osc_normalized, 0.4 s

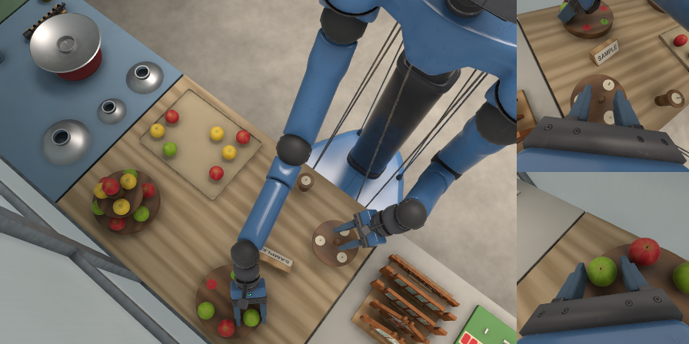R 757 30 52, 52 50 -70, 69 -72 0, 61. L 429 97 133, 52 -43 -73, -63 -77 0, 40. Base. Camera 760 61 1373, -26 -21 -94, -62 78 0

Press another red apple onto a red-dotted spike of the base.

[-0.141, -0.183, 0.249, 0.002, 0.002, -0.031, -0.31, 0.000, 0.000, 0.000, 0.000, 0.000, 0.000, 0.14, 0.000, 0.000, 0.000]
